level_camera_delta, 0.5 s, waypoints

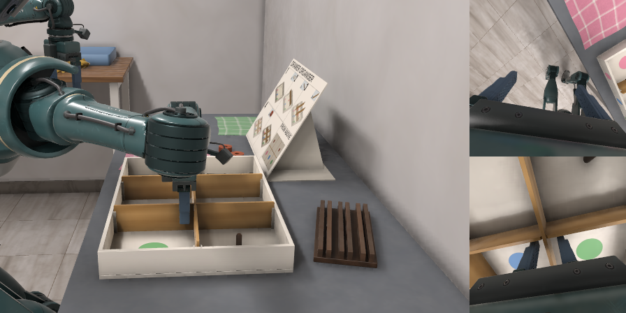R -96 476 1030, 0 100 0, 10 0 -99, 34. L -456 296 1454, 0 100 0, 73 0 -69, 110. Base. Camera 1321, 1 32 95, 100 -2 0

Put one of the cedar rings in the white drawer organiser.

R498441516500500500500 L500500500 B500500500
